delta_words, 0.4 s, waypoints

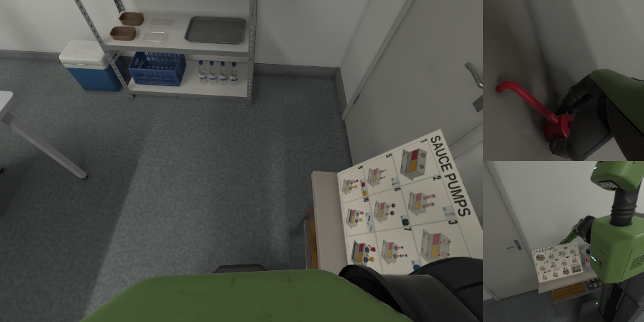R 730 734 62, 31 93 -22, 78 -11 62, 27, tips 15 26 124, 24 68 125, 6 68 124, -10 40 61. Base. Camera 756, 0 87 50, 100 0 0

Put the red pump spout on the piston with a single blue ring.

R left 3 up 30 away 19 tipaway 0 close 15t501511498i499494499m500494499r500501496 B500500500
